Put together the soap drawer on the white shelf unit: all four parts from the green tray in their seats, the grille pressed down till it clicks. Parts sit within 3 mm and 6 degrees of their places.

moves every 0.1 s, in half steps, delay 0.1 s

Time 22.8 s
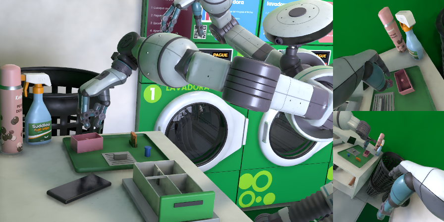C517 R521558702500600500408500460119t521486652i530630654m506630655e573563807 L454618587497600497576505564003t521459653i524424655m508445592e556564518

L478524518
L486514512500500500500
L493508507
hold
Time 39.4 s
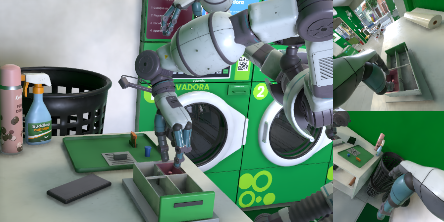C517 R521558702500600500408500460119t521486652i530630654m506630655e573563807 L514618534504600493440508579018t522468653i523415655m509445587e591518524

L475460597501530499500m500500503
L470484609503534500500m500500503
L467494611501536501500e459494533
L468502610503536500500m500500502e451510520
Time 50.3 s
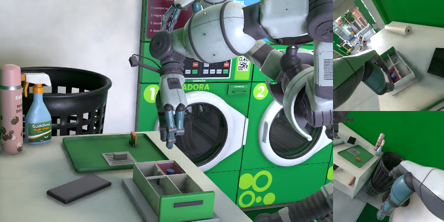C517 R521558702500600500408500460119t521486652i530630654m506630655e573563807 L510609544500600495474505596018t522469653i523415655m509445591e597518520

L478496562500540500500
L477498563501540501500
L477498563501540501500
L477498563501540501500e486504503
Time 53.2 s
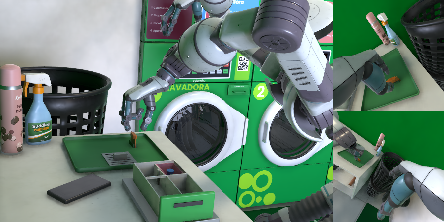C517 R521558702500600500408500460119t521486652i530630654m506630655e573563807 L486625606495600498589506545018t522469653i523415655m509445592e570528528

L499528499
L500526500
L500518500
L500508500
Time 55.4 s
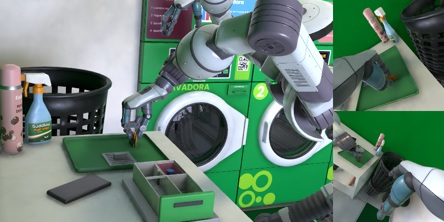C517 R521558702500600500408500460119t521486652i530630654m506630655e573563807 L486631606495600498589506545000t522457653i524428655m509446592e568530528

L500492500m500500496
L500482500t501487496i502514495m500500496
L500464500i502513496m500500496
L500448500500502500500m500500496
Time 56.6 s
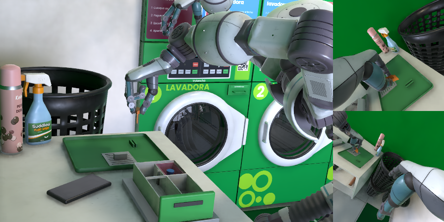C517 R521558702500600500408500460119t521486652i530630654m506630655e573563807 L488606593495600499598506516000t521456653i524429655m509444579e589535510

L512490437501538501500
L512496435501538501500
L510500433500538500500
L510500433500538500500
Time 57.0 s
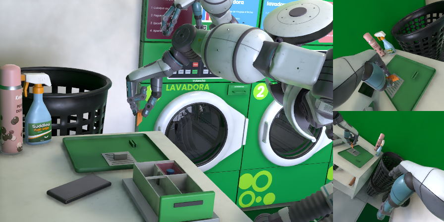C517 R521558702500600500408500460119t521486652i530630654m506630655e573563807 L491604580494600501599506489000t521456653i524429655m509444578e602553497

L510500433500538500500
L512500435500540500500
L511500436499540499500
L511500436499538499500
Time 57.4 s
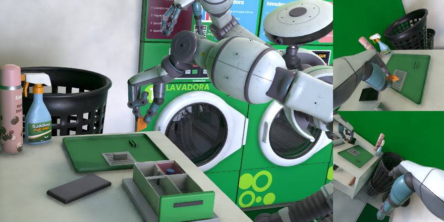C517 R521558702500600500408500460119t521486652i530630654m506630655e573563807 L493604567494600503592507462000t521456653i524429655m509444578e611570489

L512502435499538499500
L512502435500538500500
L512502435499538499500
L511502436499538499500
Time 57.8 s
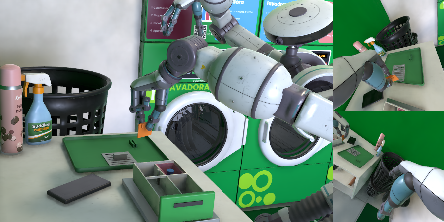C517 R521558702500600500408500460119t521486652i530630654m506630655e573563807 L496604554495600504579507439000t521456653i524429655m509444578e615581487

L511502436500540497500
L509504435500540497500
L510506433499538499500
L512508432499534499500
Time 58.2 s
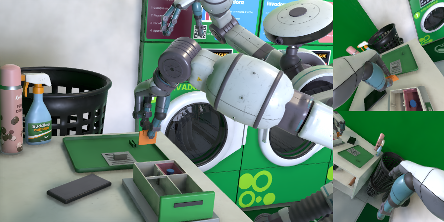C517 R521558702500600500408500460119t521486652i530630654m506630655e573563807 L498605541496600506559507419000t521456653i524429655m509444578e616584486

L513514433497526497500
L511520442497516497500
L507528460
L502532480
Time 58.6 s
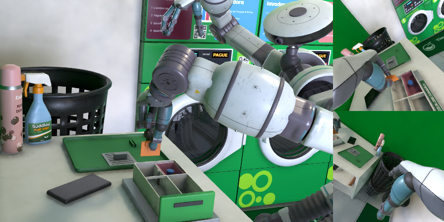C517 R521558702500600500408500460119t521486652i530630654m506630655e573563807 L500608528497600506545507411000t521456653i524429655m509444578e616585486

L501528493
L500518500
L500508500
hold
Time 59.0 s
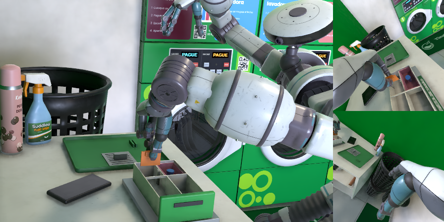C517 R521558702500600500408500460119t521486652i530630654m506630655e573563807 L501613527498600505545506411000t521456653i524429655m509444578e617588486

L500500500
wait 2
L500506503499498499500
L502514504500496497500
L502514504
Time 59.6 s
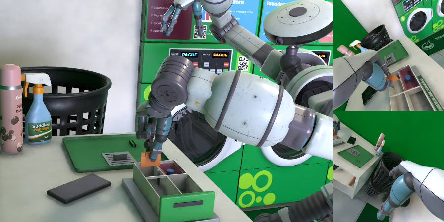C517 R521558702500600500408500460119t521486652i530630654m506630655e573563807 L501614527499600505546505411000t521456653i524429655m509444578e617588486

L500510500
L499508499
L499508499
L499506499
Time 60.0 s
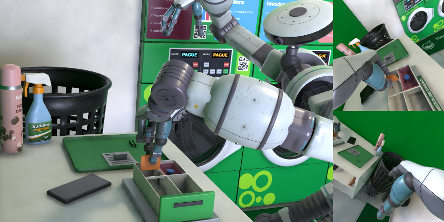C517 R521558702500600500408500460119t521486652i530630654m506630655e573563807 L501616527499600505547505412000t521456653i524429655m509444578e617589486

L499506499
L500506500
L501508501
hold
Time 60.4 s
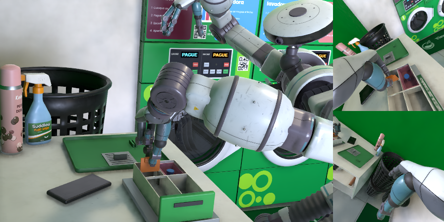C517 R521558702500600500408500460119t521486652i530630654m506630655e573563807 L501617527499600505547505412000t521456653i524429655m509444578e617589486

hold
hold
L499510499t503487496
L499522499
L500530497
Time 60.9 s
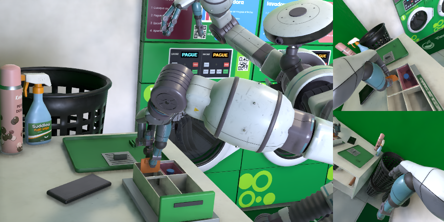C517 R521558702500600500408500460119t521486652i530630654m506630655e573563807 L501618527499600505547505412000t522456653i524429655m509444578e618590486

L500526500
L500524500
L500520500
L500518500
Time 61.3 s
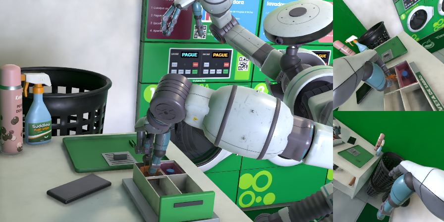C517 R521558702500600500408500460119t521486652i530630654m506630655e573563807 L501624527499600505547505412000t522456653i524429655m509444578e618592485

L500514500
hold
hold
hold
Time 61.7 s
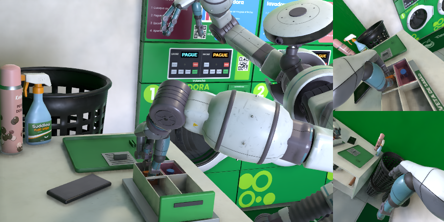C517 R521558702500600500408500460119t521486652i530630654m506630655e573563807 L501627527499600505547505412000t522456653i524429655m509444578e619593485

L500502500t502490498i502510497
Lt501497499i501503499
Lt500501500i500499500
L500500500
L500498500t500501500
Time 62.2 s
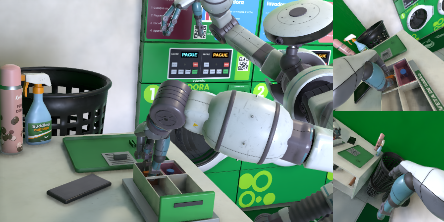C517 R521558702500600500408500460119t521486652i530630654m506630655e573563807 L501627527499600505547505412001t522457653i524427655m509444578e619593485

L500494500t500501500i499499500
L500488500t500503500i499497500
L500480500t500508500i499492500m500502503
L499466501t500508500i499491499m500500505
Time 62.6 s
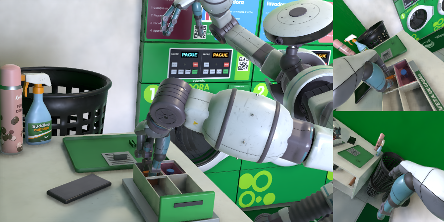C517 R521558702500600500408500460119t521486652i530630654m506630655e573563807 L501625527499600505547505412006t522461653i524424655m509444579e618592485

L497450506i499494500m500501506
L488438524m500503506
L478436547m500501508e471446508
L464448573
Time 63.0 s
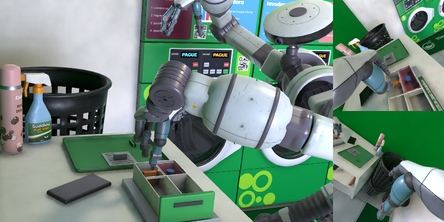C517 R521558702500600500408500460119t521486652i530630654m506630655e573563807 L499615530499600505547505412014t521466653i523417655m509447586e617588486

L455468592m500498504
L450484601m500500503
L448496602500498503500m500500502
L450506601
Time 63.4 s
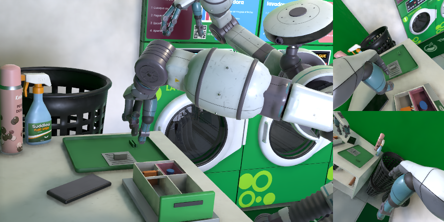C517 R521558702500600500408500460119t521486652i530630654m506630655e573563807 L490609548500600505547504412014t521466653i523418655m509446592e607573490

L451514599
L455528592
L460544581
L472558553502500504500
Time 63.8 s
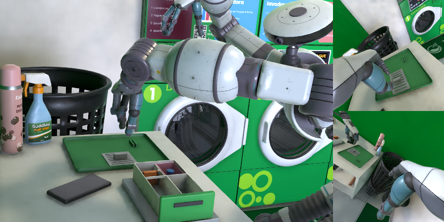C517 R521558702500600500408500460119t521486652i530630654m506630655e573563807 L480613568499600504547504412014t521466653i523418655m509446592e595561496

L485566527
L496560507
L500550500
L500532500
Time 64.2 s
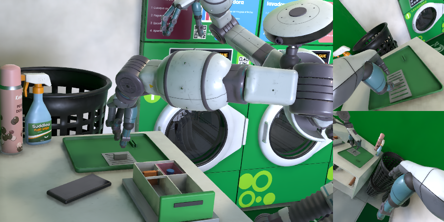C517 R521558702500600500408500460119t521486652i530630654m506630655e573563807 L477625574498600505547505412014t521466653i523418655m509446592e589560498

L500522500
hold
hold
L500500500
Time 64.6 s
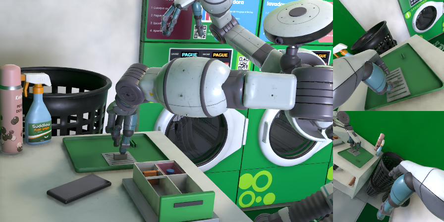C517 R521558702500600500408500460119t521486652i530630654m506630655e573563807 L477629574497600505547506412014t521466653i523418655m509446592e589562498

hold
hold
L503506497
L506512497
L506522497
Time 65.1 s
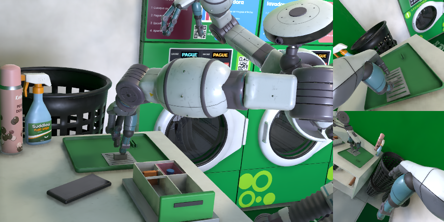C517 R521558702500600500408500460119t521486652i530630654m506630655e573563807 L478629573497600505547506412014t521466653i523418655m509446592e589562498

L501526499
L500526500
L500518500500498500500
hold
